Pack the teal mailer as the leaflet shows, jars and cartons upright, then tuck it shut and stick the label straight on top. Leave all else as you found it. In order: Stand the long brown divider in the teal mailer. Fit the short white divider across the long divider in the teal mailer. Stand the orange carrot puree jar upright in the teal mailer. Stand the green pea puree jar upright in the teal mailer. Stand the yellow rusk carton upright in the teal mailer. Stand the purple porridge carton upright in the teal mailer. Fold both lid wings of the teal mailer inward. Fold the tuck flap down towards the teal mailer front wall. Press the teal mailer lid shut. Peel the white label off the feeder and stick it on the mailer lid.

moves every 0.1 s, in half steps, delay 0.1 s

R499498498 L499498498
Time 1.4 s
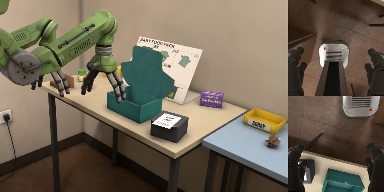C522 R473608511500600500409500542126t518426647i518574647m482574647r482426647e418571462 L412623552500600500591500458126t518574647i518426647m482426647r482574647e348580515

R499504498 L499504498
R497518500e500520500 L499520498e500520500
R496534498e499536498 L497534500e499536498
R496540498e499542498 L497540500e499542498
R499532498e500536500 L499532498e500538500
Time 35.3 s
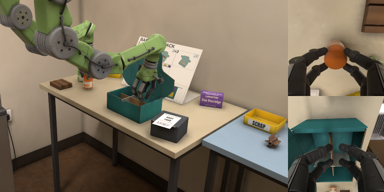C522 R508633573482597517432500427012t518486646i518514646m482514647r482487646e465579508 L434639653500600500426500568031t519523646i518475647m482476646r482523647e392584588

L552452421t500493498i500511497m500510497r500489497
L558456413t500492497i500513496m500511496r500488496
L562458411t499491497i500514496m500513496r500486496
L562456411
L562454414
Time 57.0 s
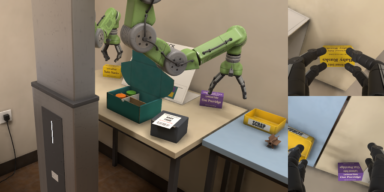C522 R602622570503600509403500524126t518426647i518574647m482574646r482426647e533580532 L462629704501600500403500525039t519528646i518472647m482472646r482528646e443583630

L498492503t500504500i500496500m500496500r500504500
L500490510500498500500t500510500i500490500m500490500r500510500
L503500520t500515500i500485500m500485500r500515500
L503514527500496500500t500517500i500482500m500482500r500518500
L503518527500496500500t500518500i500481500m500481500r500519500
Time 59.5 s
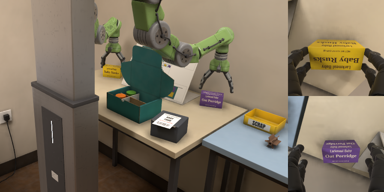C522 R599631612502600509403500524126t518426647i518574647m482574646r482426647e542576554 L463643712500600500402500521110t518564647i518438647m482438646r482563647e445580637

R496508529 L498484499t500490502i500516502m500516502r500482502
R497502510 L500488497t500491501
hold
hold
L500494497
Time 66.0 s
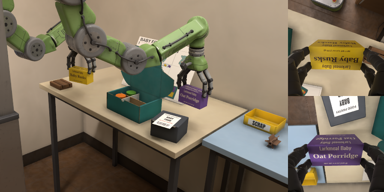C522 R561613549507599508427500568105t518439647i518560647m482560647r482439647e495573504 L435622621500600500410500544106t518562647i518440647m482440647r482562647e393583562

L592478475501510498500
L592462468501510498500
Re502500501 L587458462501512498500e546462508
L582464451498512499500
L580470444498512499500
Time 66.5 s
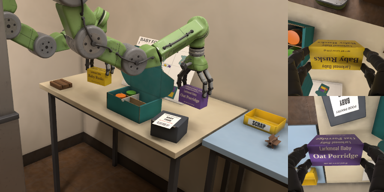C522 R562613549507599508427500568105t518439647i518560647m482560647r482439647e495573504 L460616613500600500415500553106t518562647i518440647m482440647r482562647e405576565

L576482436501512498500
L575486434501512498500
L573492430498512499500
Re503500502 L570496427498510499500e542488483
L568498426500510497500
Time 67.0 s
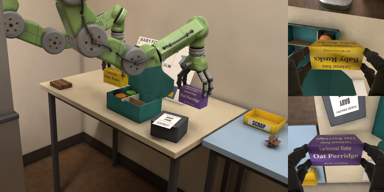C522 R562613549507599508427500568105t518439647i518560647m482560647r482439647e495573504 L479613597499600500421499561106t518562647i518440647m482440647r482562647e414574562

L567500425500510497500
L562504429498508499500
L556508437500506500500
L542512452
L525516469500504497500
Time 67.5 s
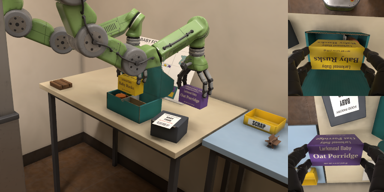C522 R562613549507599508427500568105t518439647i518560647m482560647r482439647e495573504 L498615576499600500426499567106t518562647i518440647m482440647r482562647e427571556

R496496499 L511510485
hold
hold
L494498501
L496500499
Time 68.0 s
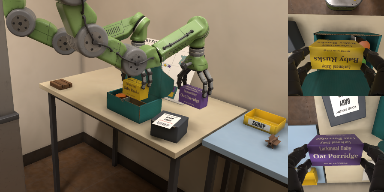C522 R562613549507599508427500568105t518439647i518560647m482560647r482439647e495573504 L501617573500600500427500568106t518562647i518440647m482440647r482562647e428572555

L493514500
L488530499
L490548500
L493560503
L494560508
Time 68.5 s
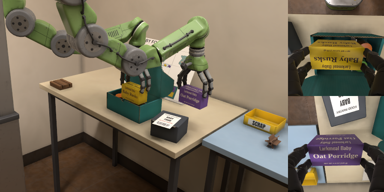C522 R562613549507599508427500568105t518439647i518560647m482560647r482439647e495573504 L500626574500600500427500568106t518562647i518440647m482440647r482562647e426576555

L493554513
L493542510
L495530504
L497514500
hold
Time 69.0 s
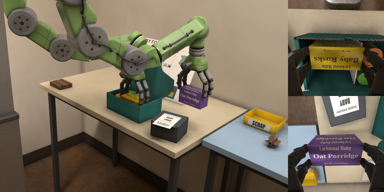C522 R562613549507599508427500568105t518439647i518560647m482560647r482439647e495573504 L499638576500600500427500568106t518562647i518440647m482440647r482562647e425579556

hold
hold
hold
L494498501
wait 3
L494498501t500496500i500507501m500508501r500491501
Lt499500500i500500501m500500501r500500501
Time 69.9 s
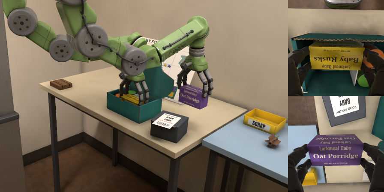C522 R562613549507599508427500568105t518439647i518560647m482560647r482439647e495573504 L499638576500600500427500568106t518562647i518440647m482440647r482562647e424579556

Lt500501500i500499500m500499500r500501500
R494496498 L497494500t500502500i500499500m500499500r500502500
R477494488 L497472500t500502500i500499500m500499500r500502500
R455494480 L492448501498502499500i500499500m500499500
R431498480t500507501r500516502 L473432507496518495500t500501500i500498500m500498500r500501500
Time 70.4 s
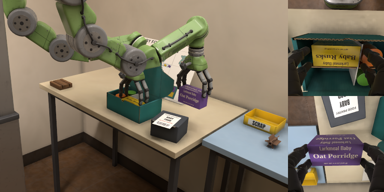C522 R559613547507599508427500568105t518439647i518560647m482560647r482439647e491575502 L499634576500600500427500569111t518565647i518438647m482438647r482565647e424578556

R415502485 L451426516494536491500m500498500
R405502505 L427434526492554487500i500498500
R404500530 L415448532492566484500
R409498548 L414462534493572483500
R415496557 L418470535494574481500
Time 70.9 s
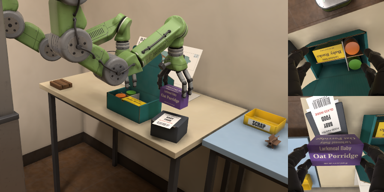C522 R536613549508599508427500568105t518439647i518560647m482560647r482439647e476581499 L483618582510599492464511592115t518566647i518435647m482435647r482565647e408580557

R418494559 L423480538496574478500
R421490561 L428492544499572477500
R421492561 L442516552502570474500
R424494561500500500500 L459534564503568472500
R429502557 L468530575504564471500
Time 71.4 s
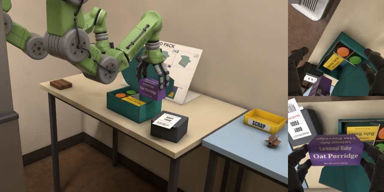C522 R515612565507599507427500568105t518439647i518560647m482560647r482439647e469581504 L466617594523595479532513594115t518566647i518435647m482435647r482565647e396580559

R438510551 L470514582504558474500
R457522536 L473500572505542479500
R474526518 L477492552505526486500
R486516505 L486492527505514494500
hold
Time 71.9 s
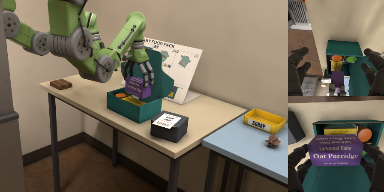C522 R503617576507599507427501568105t518439647i518560647m482560647r482439647e466584507 L459619612531590470568501574115t518566647i518435647m482435647r482565647e396577569

R501498496 L500496497
hold
hold
hold
L501500498
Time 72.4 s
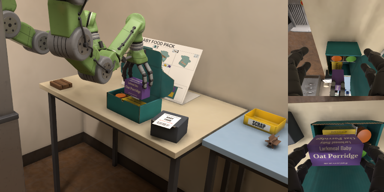C522 R503617576507599508427500568105t518439647i518560647m482560647r482439647e466584507 L459619612531591471568500573115t518566647i518435647m482435647r482565647e396577569

L502500497
hold
hold
hold
R509500509
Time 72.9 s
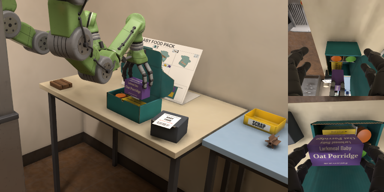C522 R503617576507599508427500568105t518439647i518560647m482560647r482439647e466584507 L460619612531591471568500573115t518566647i518435647m482435647r482565647e396577569

R520502520
R529504531500502500500
R533508536
R531520532
R524534525
